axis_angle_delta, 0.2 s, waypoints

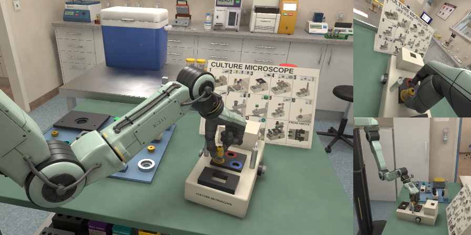R 442 -512 119, -1 -1 -100, 58 -82 0, 15, tips 18 32 149, 23 78 150, 8 54 84, -14 50 74. Camera -233 -367 561, 89 -2 -45, -1 -100 3

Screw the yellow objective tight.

position: 0.0 0.0 0.0; gripper: 0.8; thumb: -1.4 0.6 0.0; index: 1.3 -0.6 0.0; middle: 0.0 0.0 0.0; ring: 0.0 0.0 0.0
